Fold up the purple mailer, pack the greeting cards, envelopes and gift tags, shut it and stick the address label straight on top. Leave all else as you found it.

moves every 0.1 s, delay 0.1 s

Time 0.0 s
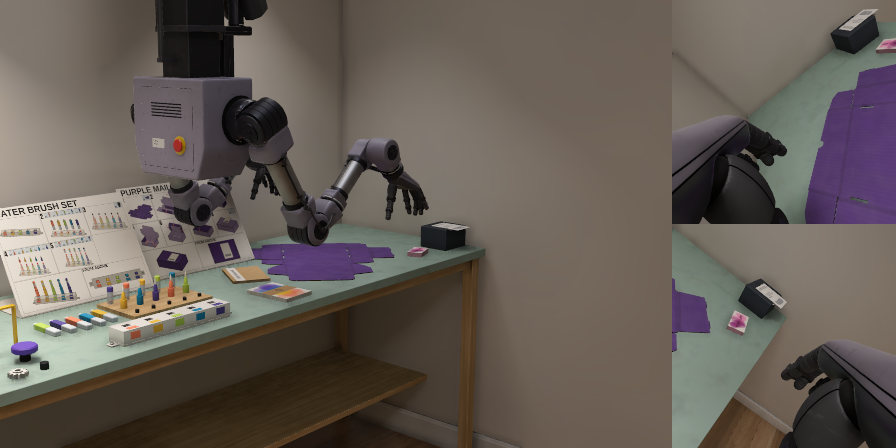C511 R548621910500600500567500575096t515488623i526605624m505606625r484606622l460602603e481620854 L441622999500600500434500425096t515512623i526395624m505394625r484394622l460398603e391622929

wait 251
R492512497501493500500 L502490494504507499500
R483524495502486500500 L505480488509513499500
R479530493503484500500 L505477484510515499500
R481528493503484500500 L505477485510515499500
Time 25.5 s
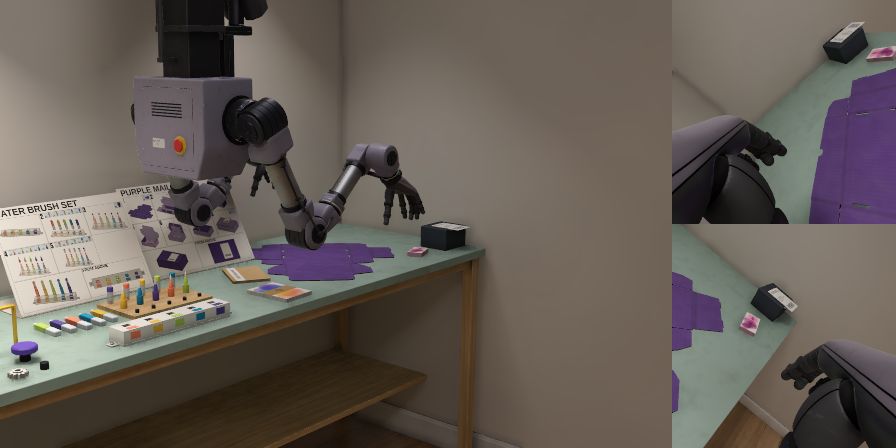C511 R544626909500600501558499581096t515488623i526605624m505606625r484606622l460602603e478623849 L442617998501600507426506432096t515512623i526395624m505394625r484394622l460398603e391622928

R482527494503484500500 L506477486510516499500
R481528494503484500500 L506477486510516499500
R481528494503485500500 L505478486510515499500
R481528494503484500500 L505477486510515498500
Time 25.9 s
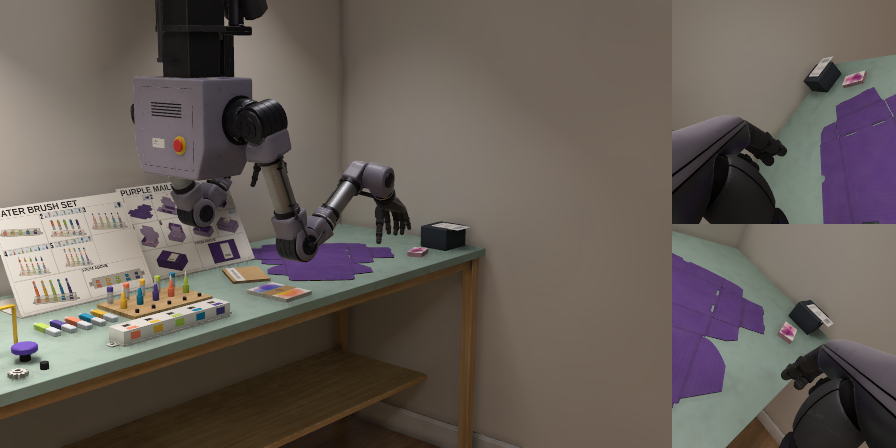C511 R536639907500600505537495593096t515488623i526605624m505606625r484606622l460602603e473628836 L445607992506597522413516454096t515512623i526395624m505394625r484394622l460398603e394623926

R481529494503484500500 L505477486510516498500
R482527494503485500500 L505479487509515499500
R490515497502491500500 L503487493505509500500
R497505499
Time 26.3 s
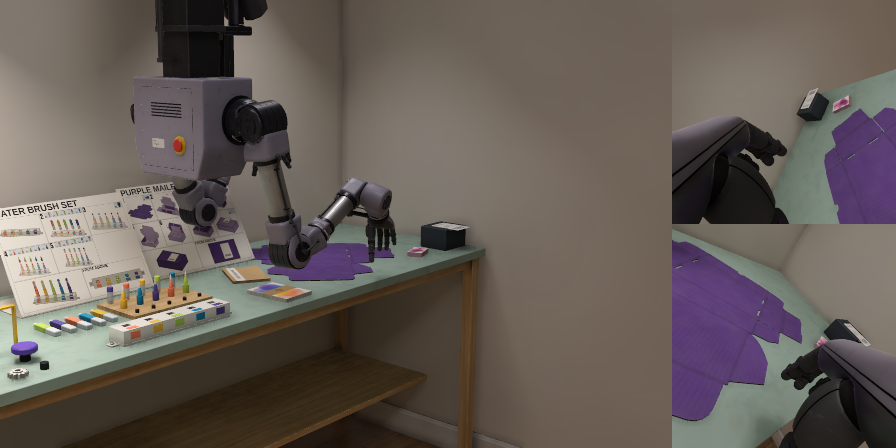C511 R527651904499600509514491599096t515488623i526605624m505606625r484606622l460602603e469631826 L447597986515593534405523478096t515512623i526395624m505394625r484394622l460398603e396622926

hold
hold
hold
Lm500503500
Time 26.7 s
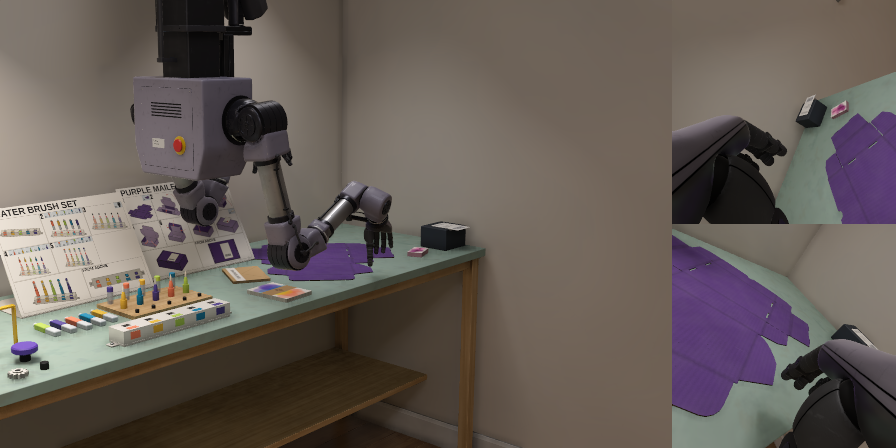C511 R526652904498599510511490599096t515488623i526605624m505606625r484606622l460602603e469631825 L447595986516592535405523481096t515512623i526395624m505394625r484394622l460398603e396621927

Lm500520498r501513501l501503502
Lm500547483r503539494l505524506
Li500501500m500555459r505560468l511555493
Lm500538455r503549451l512559464
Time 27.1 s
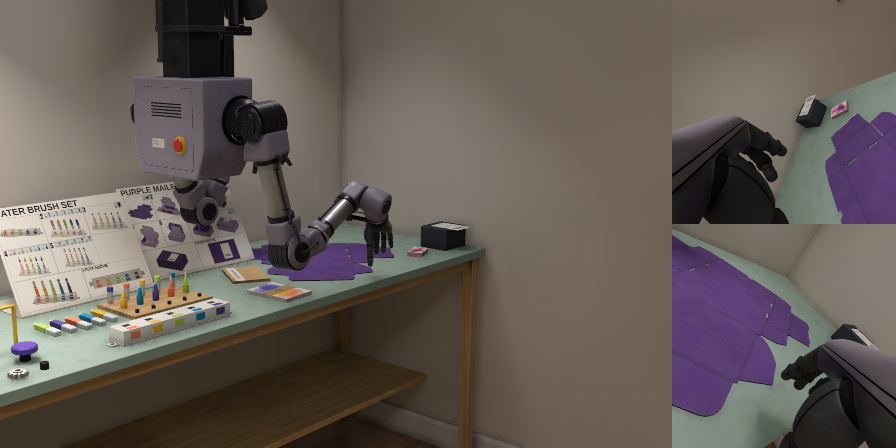C511 R526652904498599510511490599096t515488623i526605624m505606625r484606622l460602603e469631825 L447596986516592535405523481084t515512623i526395624m505431615r487424619l464415609e396621927

Lm500514469r501523454l506535452
hold
Lm500500496l500500489
Ll500499496
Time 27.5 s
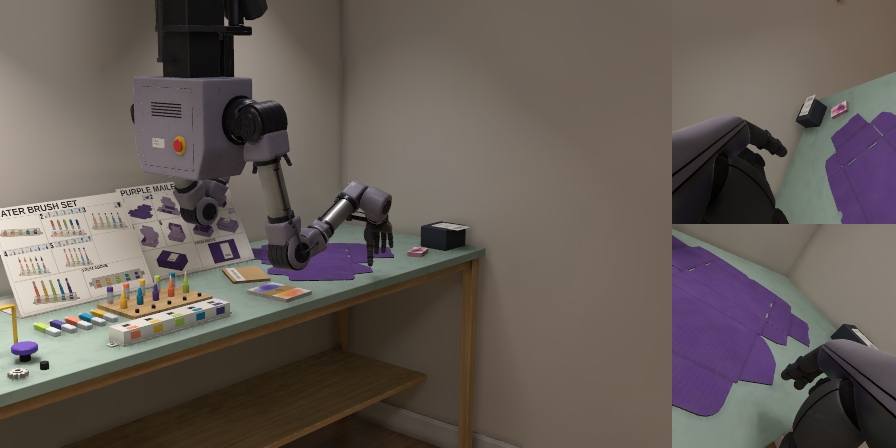C511 R526652904498599510511490599096t515488623i526605624m505606625r484606622l460602603e469631825 L447596986516592535405523481071t515512623i526396624m505456575r489460567l473463562e396621927

Lr500500499
Rm500487500r500495501
Rm500461491r502472499l503485506
Rm500444468r505441477l510454501
Ri500499500m500455454r504443451l512438476
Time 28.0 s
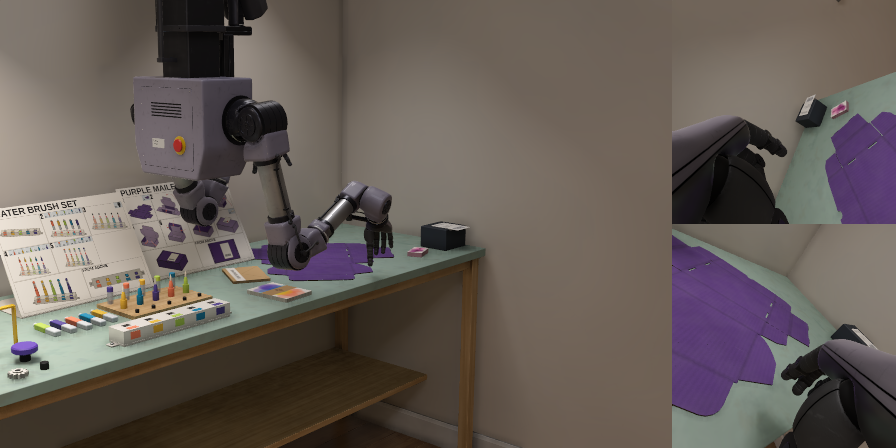C511 R526652904498599510511490599094t515488623i526605624m505588624r485596623l461598605e469631825 L447596986516592535405523481072t515512623i526396624m505456575r489460566l473462559e396621927

Rm500479461r502469452l508456452
Rr500493470l503483461
Rm500499494l500499482
Rr500500495l500500495
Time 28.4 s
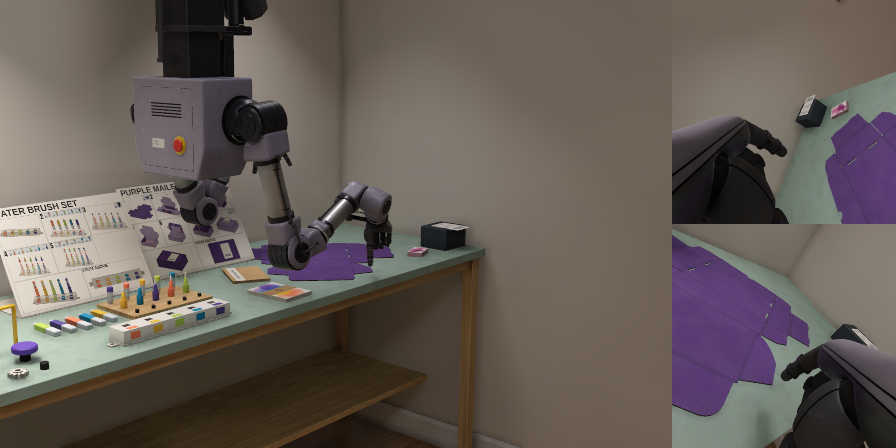C511 R526652904498599510511490599072t515488623i526604625m505544576r489540571l473536566e469631825 L447596986516592535405523481072t515512623i526396624m505456575r489460566l473462559e396621927

Rm500500499l500501496
R500497500 L500497500
R500492500e501492500 L500492500e499492499
R500486500e500484500 L500486500e498486498
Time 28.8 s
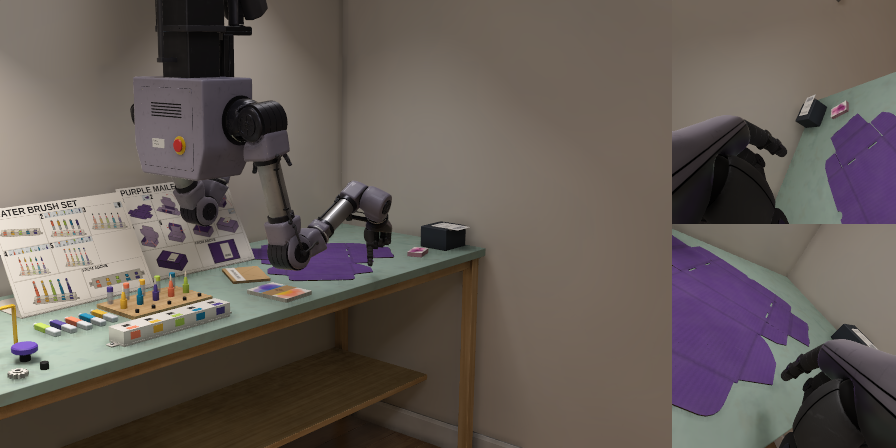C511 R526652904498599510511490599072t515488623i526604624m505544574r489540566l473537560e469631825 L447595986516592535405523481072t515512623i526396624m505456575r489460566l473462559e396621927

R500481500e500480500 L500482500e499481498
R500478500e501480501 L500478500e501479501
R500475500e502479501 L500474500e502478503
R500476500e502479501 L500475500e502478502
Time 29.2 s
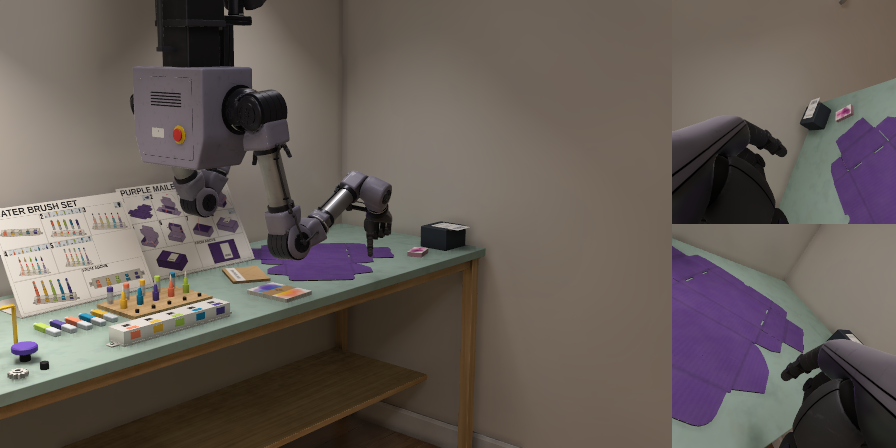C511 R526643904498599510511490599072t515488623i526604624m505544574r489540566l473537560e469623825 L447587986516592535405524481072t515512623i526396624m505456574r489460566l473462559e396613927

R500478500e501479500 L500478500e500479500
R500480500e501480500 L500481500e499480499
R500480500e501480500 L500480500e500480500
R500479500e501480500 L500479500e500480500
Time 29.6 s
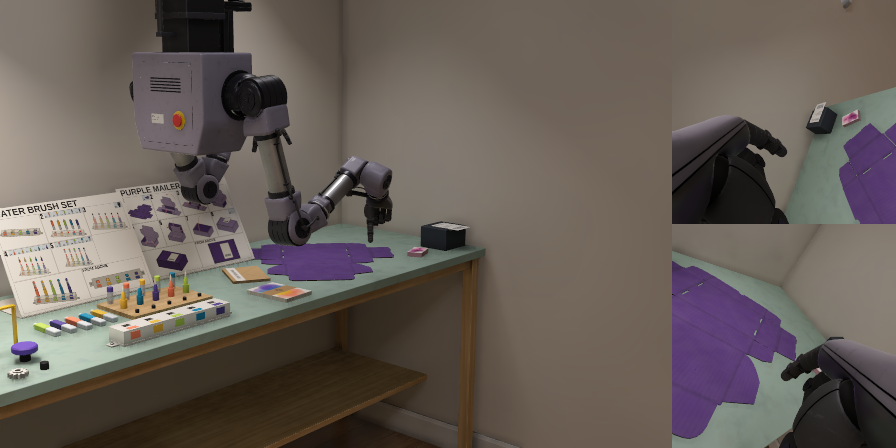C511 R526633904498599510511490599072t515488623i526604624m505544574r489540566l473537560e470614825 L447577986516592535405523481072t515512623i526396624m505456574r489460566l473462559e397604928

R500480500e500479500 L500480500e500480499
R500480500e500479500 L500480500e499480499
R500481500e500480500 L500480500e500480499
R500479500e500479500 L500479500e500479500
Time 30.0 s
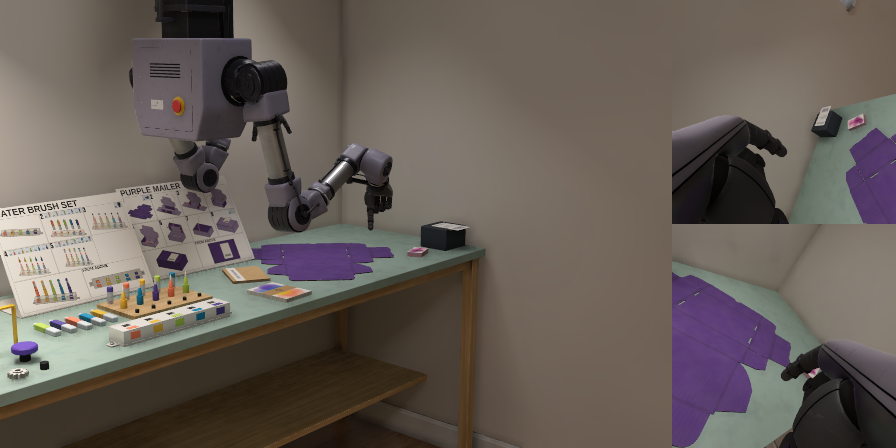C511 R526624904498599510511490599072t515488623i526604624m505544574r489540566l473537560e470605825 L447568986516592535405523481072t515512623i526396624m505456574r489460566l473462559e397595928

R500479500e501479500 L500479500e500479500
R500480500e500479500 L500480500e499480499
R500480500e500480500 L500479500e500480500
R500480500e500480500 L500480500e500480499
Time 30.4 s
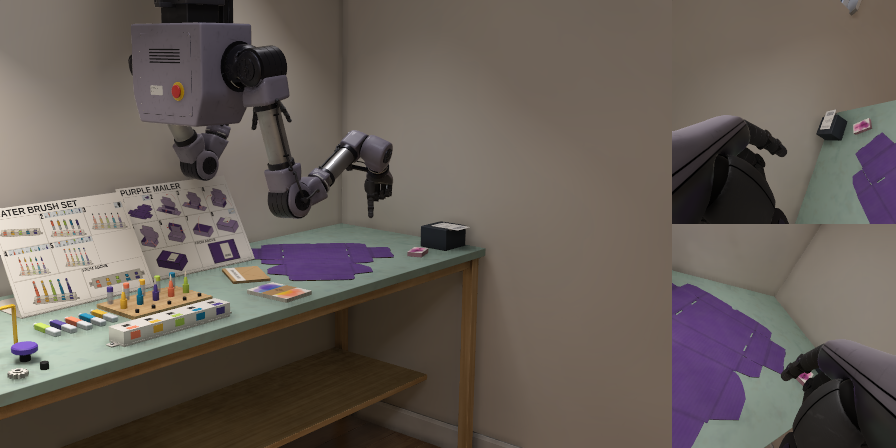C511 R527615904498599510511490599072t515488623i526604624m505544574r489540566l473537560e470595825 L447559986516592535405524481072t515512623i526396624m505456574r489460566l473462559e397586928

R500480500e500480500 L500481500e499481499
R500482500e500480500 L500482500e498481498
R500485500e499479499 L500485500e497482496
R500491500e499486499 L500491500e497489496
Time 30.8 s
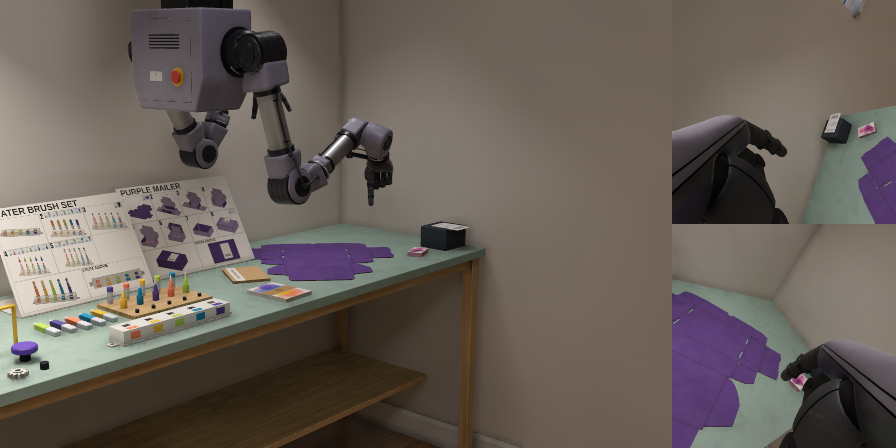C511 R527606904498599510511490599072t515488623i526604624m505544574r489540566l473537560e470586825 L447550986516592535405524481072t515512623i526396624m505456574r489460566l473462559e396577927

hold
hold
hold
R500499500
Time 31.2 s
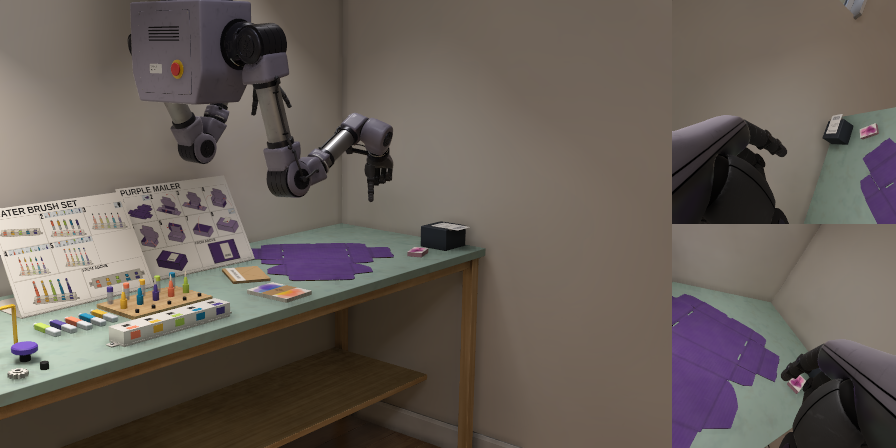C511 R526604904498599510511490599072t515488623i526604624m505544574r489540566l473537560e469583825 L447548986516592535405523481072t515512623i526396624m505456574r489460566l473462559e396574926

hold
hold
B502497504
B505491513
B510483525
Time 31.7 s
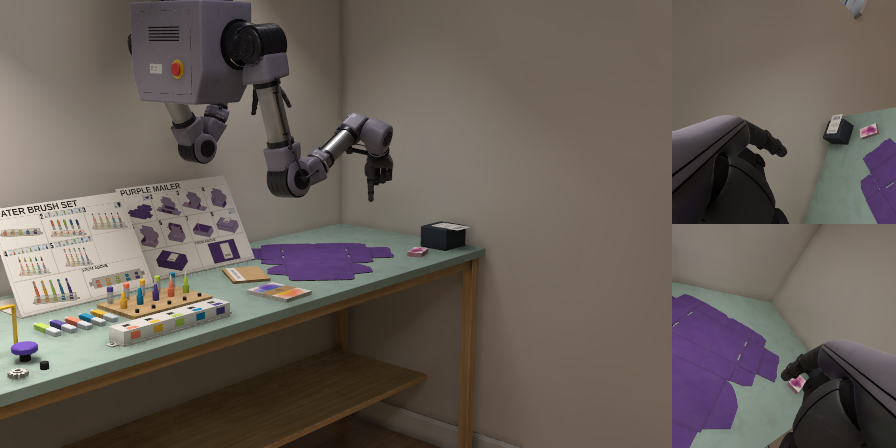C511 R526604905498599510511490599072t515488623i526604624m505544574r489540566l473537560e470583825 L447548986516592535405523480072t515512623i526396624m505456574r489460566l473462559e396574927

B515475536
B520468546
B525461556
B529456564
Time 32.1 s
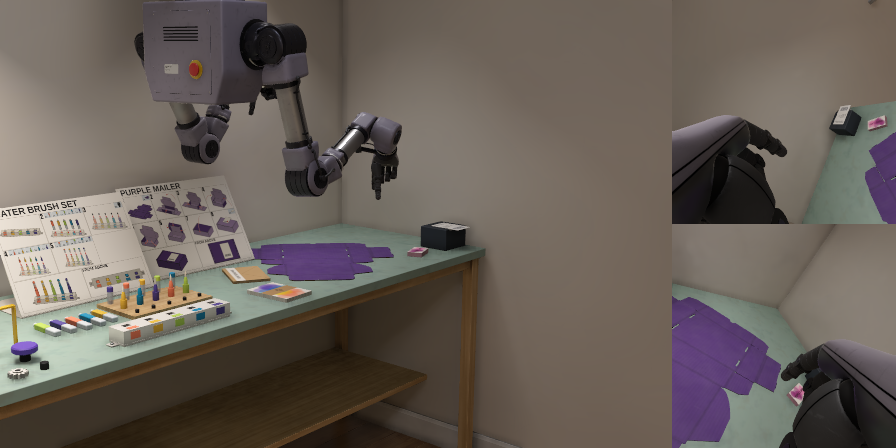C511 R532604915497599510501490600072t515488623i526604624m505544574r489540566l473537560e484583830 L444548988512592536407524471072t515512623i526396624m505456574r489460566l473462559e399574923

B531453569
B533449574
B534448576
B535448576
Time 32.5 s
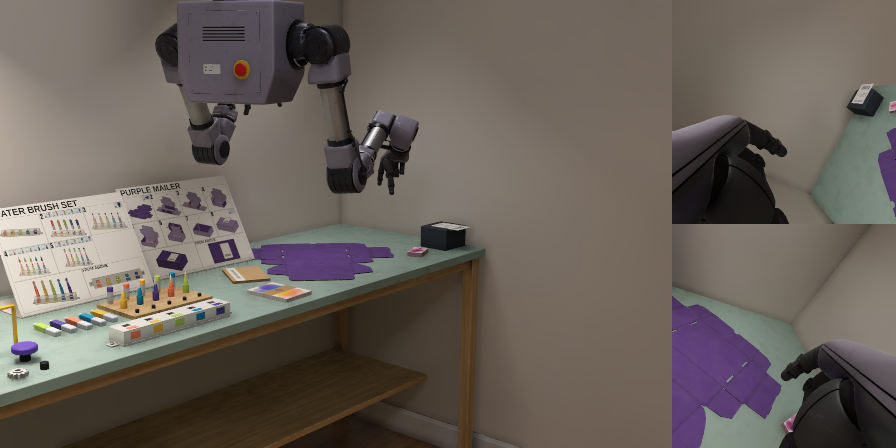C511 R540604937495600509480490597072t515488623i526604624m505544574r489540566l473537560e510583844 L439548990504592538415524452072t515512623i526396624m505456574r489460566l473462559e408574918

B534449576
B533451573
B530454568
B526459560
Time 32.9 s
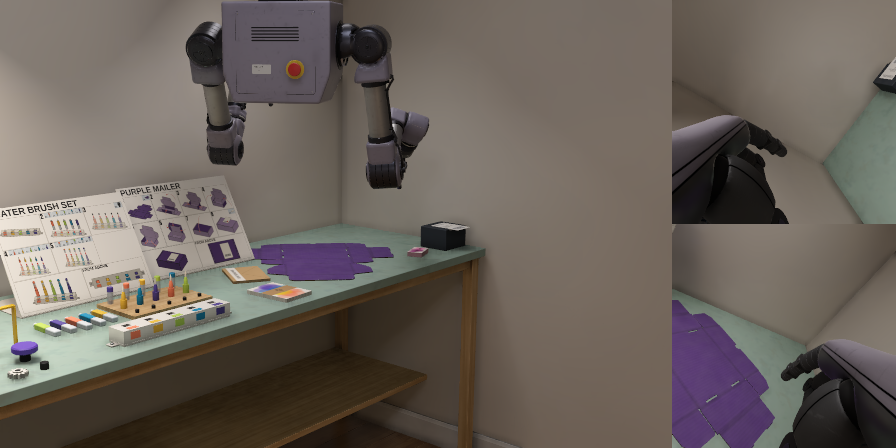C511 R543604964493600507458491590072t515488623i526604624m505544574r489540566l473537560e536583866 L433548992496592538429524434072t515512623i526396624m505456574r489460566l473462559e419574914

B522465551
B519470543
B514477533
B509486521
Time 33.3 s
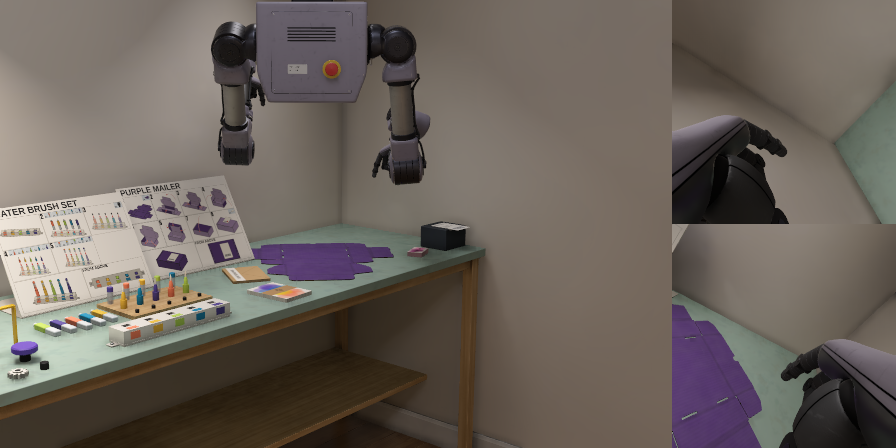C511 R542604982492600506444491582072t515488623i526604624m505544574r489540566l473537560e550583885 L428548992489592537441524423072t515512623i526396624m505456574r489460566l473462559e428574914

B504494510
hold
hold
hold
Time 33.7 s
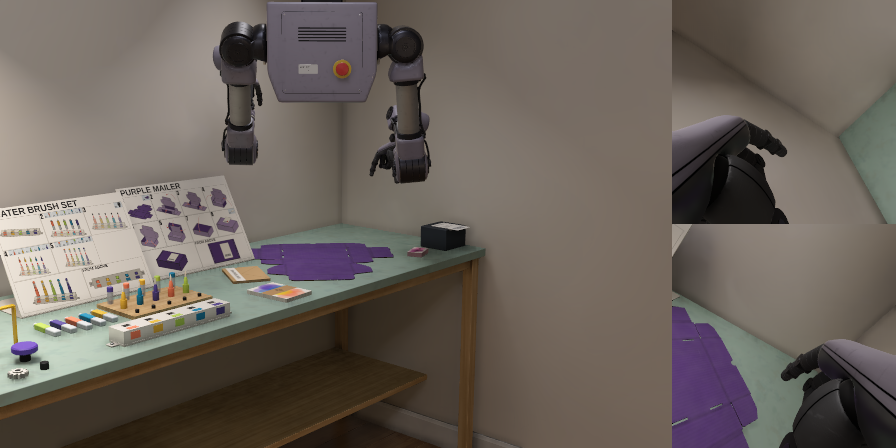C511 R540604987492599506440490580072t515488623i526604624m505544574r489540566l473537560e553583890 L427548992488592536444524421072t515512623i526396624m505456574r489460566l473462559e430574914

hold
hold
hold
R495512493501493501500t500503501i499492501 L504521494498504499500t500497501i499508501
R490524487502486501500t500507501i499489501 L508542488496507498500t500493501i499511501
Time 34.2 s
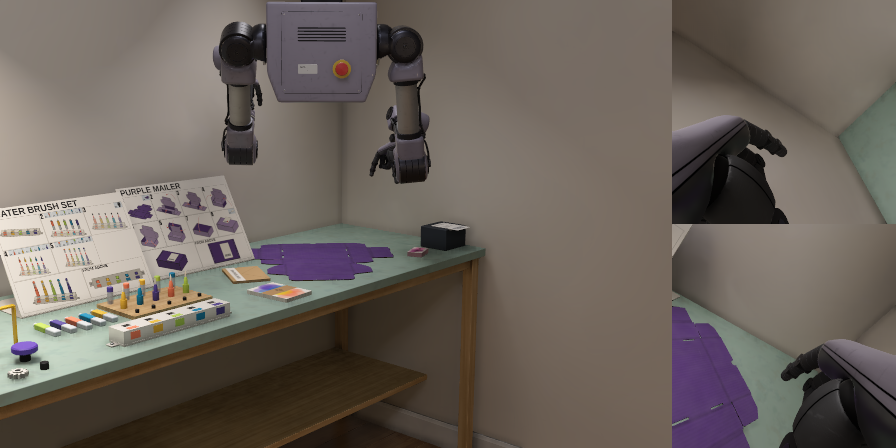C511 R540605987491599506439490579072t515488623i526604625m505544574r489540566l473537560e553583890 L427549992488592536443524421071t515512623i526396625m505456574r489460566l473462559e430574914

R489529482502484501500t500509501i499488501 L509550484496508497500t500491501i499512501
R489528485502484502500t500510500i499490496 L509549485496509497500t500490500i499510496
R489529485502483502500t500510498i499490491 L509550485496509497500t500490498i499510491
R490528484502484502500t500511493i499490487 L509549486496508497500t500489493i499510487
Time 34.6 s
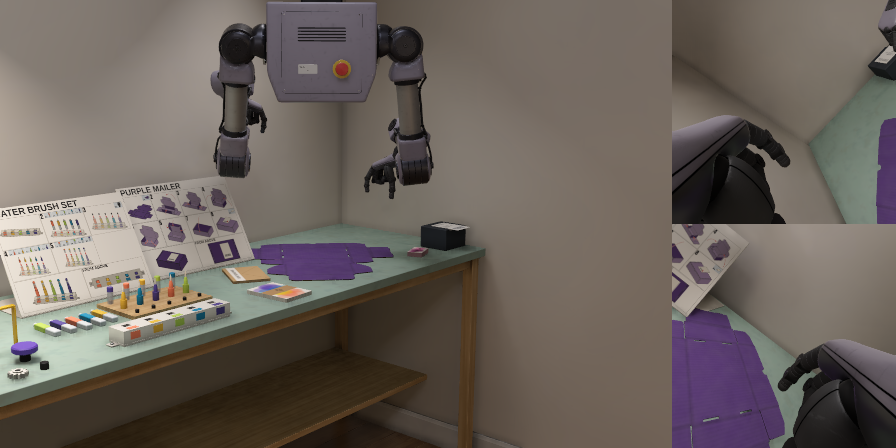C511 R535617980488599507422486561052t515499624i524587623m505544574r489540566l473537560e555583885 L431571985496595531434520428051t515501624i524413623m505456574r489460566l473462559e426581897

R489527485502484502500t500511489i499491488 L509549486496508496500t500489489i499509488
R489528485502484502500t500510486i500496493 L509549485496509496500t500490486i500504493
R488528484502483502500t500509490i500496497 L508549485496509497500t500491490i500504497
R490525485501485502500t500506501i499493498m500500499r500500499l500500499 L509549486496509497500t500494501i499507498m500500499r500500499
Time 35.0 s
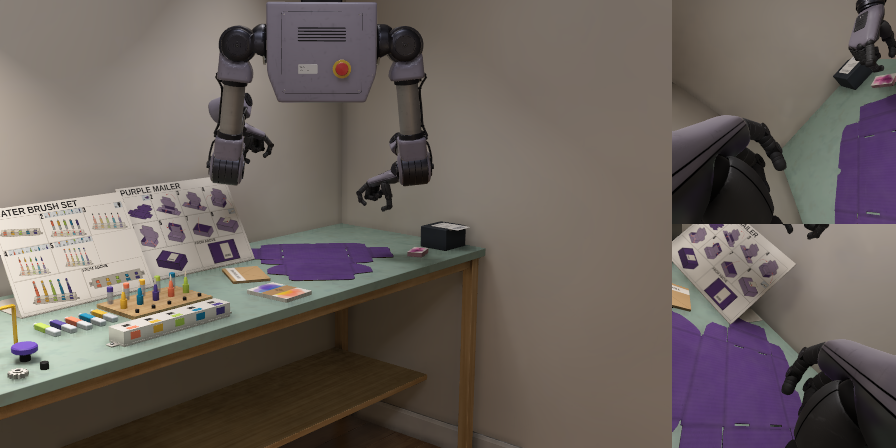C511 R530630973484598506410482540032t515514611i524577610m505544574r489540566l473537560e555584883 L435592979504597525426520435031t515486611i524423610m505456574r489460566l473462559e423583882

R494516492501491501500t500500499i500499500m500499500r500499500l500500499 L510550486495509497500t500500499i500501500m500501500r500499500
R498505498t500501499i500500501l500500501 L509548486496508497500t500499499i500500501r500500501
R500500500t501508497i500493498m500500499r500500499l500500499 L509548486496508497500t501492497i500507498m500500499r500500499l500500499
Rt500498499i500500501m500501500r500501500l500500501 L509548486496508497500t500502499i500500501m500499500r500501500l500500501
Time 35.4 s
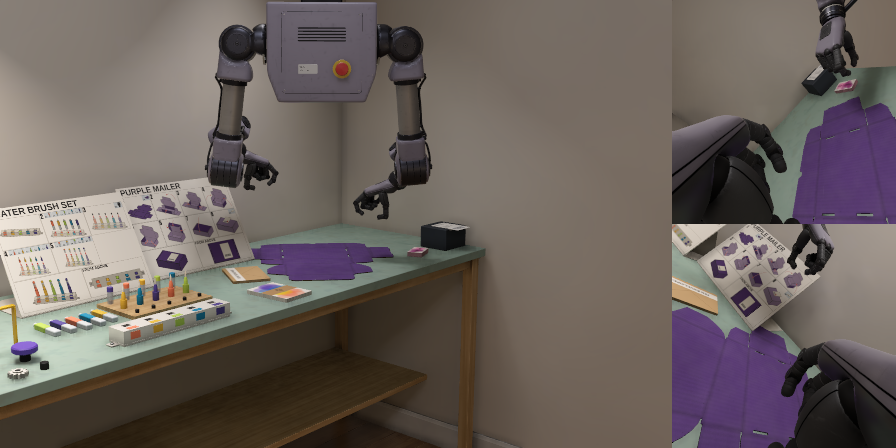C511 R527635970482598506406481529026t515518609i523574610m505543574r489539566l473537560e553584884 L440615972511598517419519444026t515482609i523426610m505457574r489460566l473462559e423584875

Rt500500499i500501500 L509548486496508497500t500500499i500499500l500500501
Rt499497500i500505501m500500501r500500501l500500501 L509545486496508497500t499503500i500495501m500500501r500500501
L505528492
L501508498499502500500
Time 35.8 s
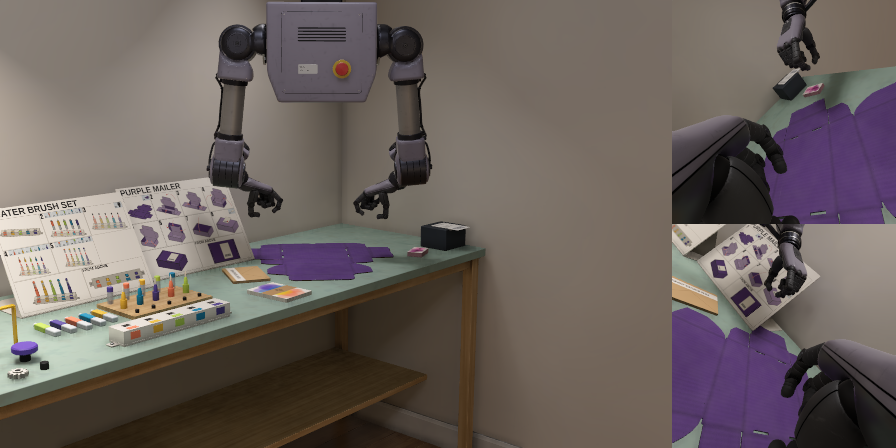C511 R528635970482598506406481529026t515519609i523574609m505544574r489540566l473537560e553584884 L444635966517598509414519453025t515481609i523426609m505456574r489460566l473462560e424584873

hold
L500499500500500500500
L500500500
hold
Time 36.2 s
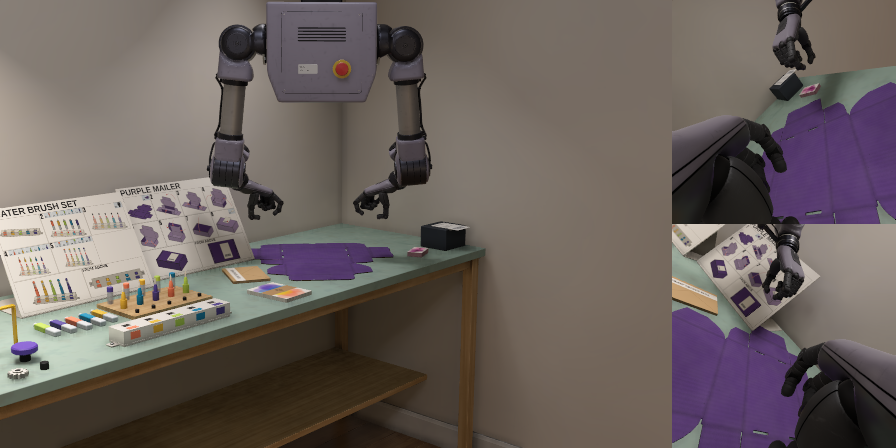C511 R528635970482598506406481529026t515518609i523574609m505544574r489540566l473537560e553584884 L444635966517598509413519454026t515482609i523426609m505456575r489460566l473462560e424584874

hold
hold
hold
hold
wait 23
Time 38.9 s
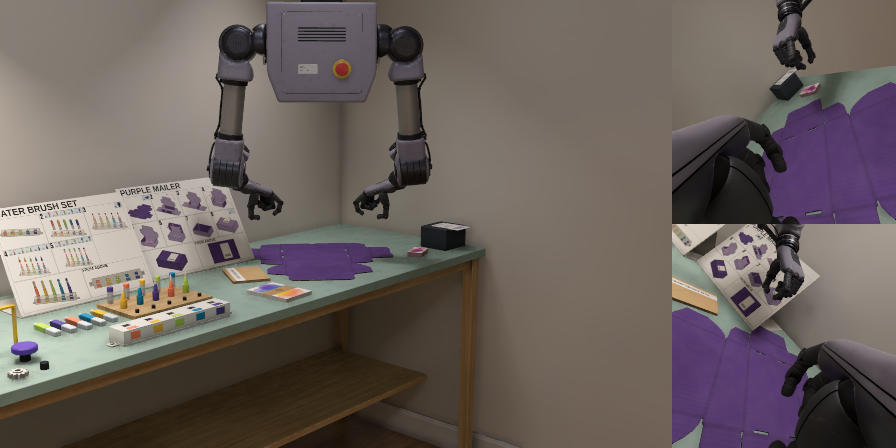C511 R528635970482598506406481529026t515518609i523574609m505544574r489540566l473537560e553584884 L444635966517598509413519454026t515482609i523426609m505456575r489460566l473462560e424584874

hold
hold
hold
hold
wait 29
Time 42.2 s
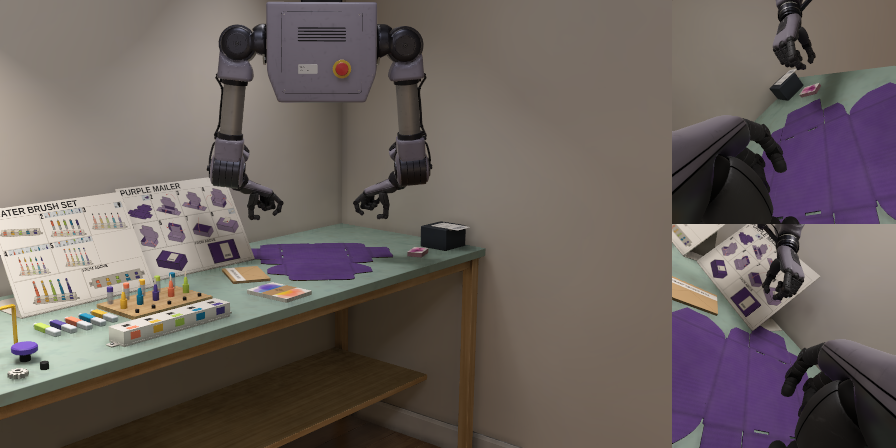C511 R528635970482598506406481529026t515518609i523574609m505544574r489540566l473537560e553584884 L444635966517598509413519454026t515482609i523426609m505456575r489460566l473462560e424584874

hold
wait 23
R500503500 L500503500
R499521501500499500500 L500521499500499500500
R498540502500498500500 L499540499
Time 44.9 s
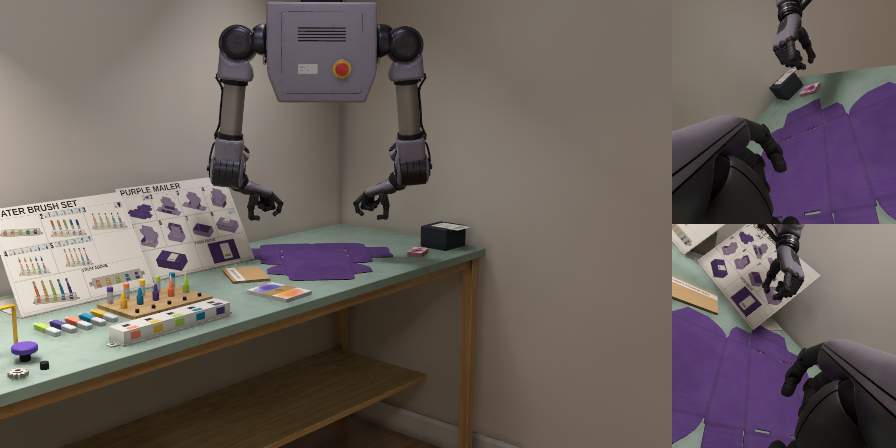C511 R528637970482598506406481529026t515518609i523574609m505544574r489540566l473537560e553584884 L444637966517598509414519454026t515482609i523426609m505456575r489460566l473462560e424584874

R498547503 L498548498500499500500
R499546503500499500500 L498546499
R499542502 L499542499500498500500
R499535502501499499500 L500535499
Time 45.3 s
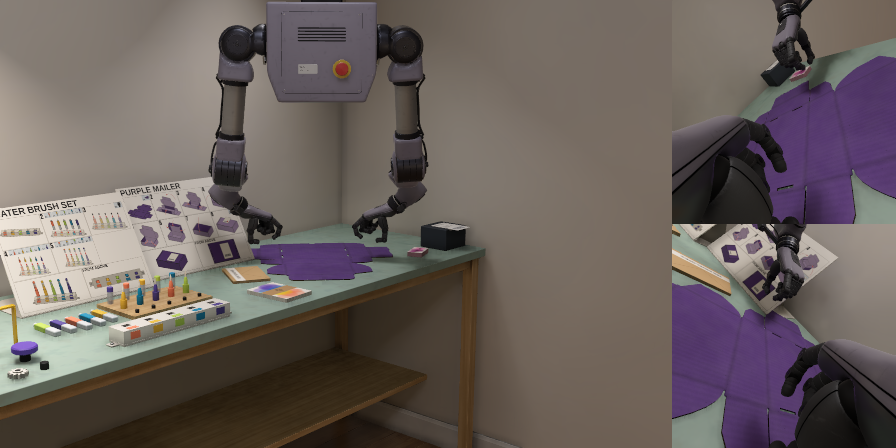C511 R527657971481598504406480527026t515518609i523574609m505544574r489540566l473537560e551583891 L443657965517598509414519452026t515482609i523426609m505456575r489460566l473462560e425584878

R499525501 L499525499
R500516500 L499516499
R500508500 L500508499
hold
